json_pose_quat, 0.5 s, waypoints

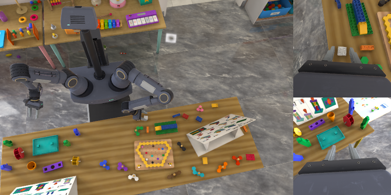R 216 -505 945, 66 -30 -68, -42 -91 0, 42. L 309 301 804, 15 62 -77, 97 -25 -1, 48. Base. Camera 921 157 2579, -40 10 -91, 18 98 2
{"right": {"position": [0.216, -0.505, 0.945], "rotation": [0.084, 0.896, -0.196, 0.389], "gripper": 0.042}, "left": {"position": [0.309, 0.301, 0.804], "rotation": [0.213, -0.743, -0.575, -0.267], "gripper": 0.048}, "base": [0.000, 0.000, 0.000]}

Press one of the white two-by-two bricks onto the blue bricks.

{"left": {"position": [0.311, 0.305, 0.782], "rotation": [0.210, -0.741, -0.576, -0.273]}, "base": [0.000, 0.000, 0.001]}
